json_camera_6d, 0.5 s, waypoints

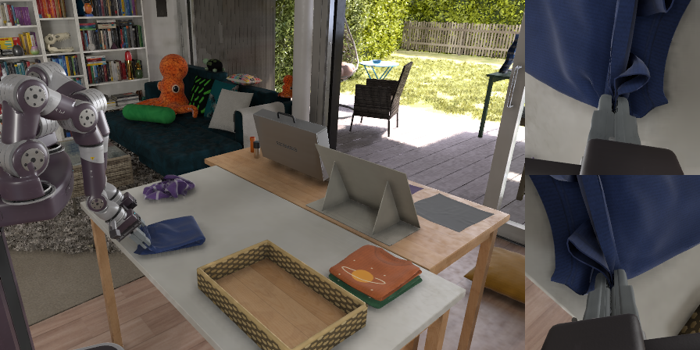R -396 229 1448, 55 68 49, 77 -64 3, 5. L -449 179 1575, 54 69 49, -77 63 -4, 4. Base. Camera 1602, 0 -93 -38
{"right": {"position": [-0.396, 0.229, 1.448], "rotation": [-0.339, -0.357, 0.870, 0.765, -0.643, 0.034], "gripper": 0.005}, "left": {"position": [-0.449, 0.179, 1.575], "rotation": [0.338, 0.362, -0.869, -0.774, 0.632, -0.037], "gripper": 0.004}, "base": [0.000, 0.000, 0.000]}

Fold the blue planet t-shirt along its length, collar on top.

{"right": {"position": [-0.397, 0.233, 1.449], "rotation": [-0.339, -0.357, 0.870, 0.780, -0.624, 0.048], "gripper": 0.007}, "left": {"position": [-0.450, 0.183, 1.576], "rotation": [0.338, 0.365, -0.867, -0.788, 0.614, -0.048], "gripper": 0.000}, "base": [0.000, 0.000, 0.000]}
